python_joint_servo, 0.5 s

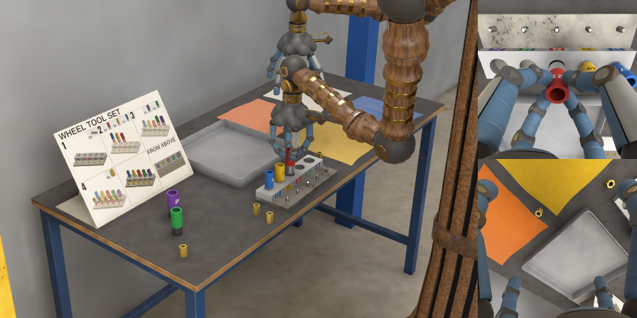R joints 47 56 -85 97 56 -97 -45, 681 -220 239, 0 0 -100, 0 100 0, 195, tips 0 -110 179, 109 0 179, 0 109 179, -109 0 179. L joints -89 14 73 105 -14 -108 -32, 520 32 115, 0 0 -100, -72 69 0, 25, tips 0 23 179, 23 0 179, 0 -22 179, -22 0 178. Torso joints 602. Base. Camera -614 1698 1166, 55 -69 -47, -78 -63 0
right.servo_j([0.828, 0.979, -1.489, 1.686, 0.986, -1.701, -0.778])
right.gripper.move(0.195)
right.move_thumb(0.000, -0.110, 0.179)
right.move_index(0.109, 0.000, 0.179)
right.move_middle(0.000, 0.109, 0.179)
right.move_ring(-0.109, 0.000, 0.179)
left.servo_j([-1.553, 0.238, 1.282, 1.831, -0.240, -1.889, -0.558])
left.gripper.move(0.025)
left.move_thumb(0.000, 0.023, 0.179)
left.move_index(0.023, 0.000, 0.179)
left.move_middle(0.000, -0.022, 0.179)
left.move_ring(-0.022, 0.000, 0.178)
torso.move(0.602)
base.move(0.000, 0.000, 0.000)

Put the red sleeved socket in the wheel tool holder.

left.servo_j([-1.567, 0.218, 1.288, 1.799, -0.217, -1.850, -0.537])
left.gripper.move(0.010)
left.move_thumb(0.000, 0.004, 0.169)
left.move_index(-0.003, 0.000, 0.163)
left.move_middle(0.001, 0.004, 0.164)
left.move_ring(0.003, 0.002, 0.163)
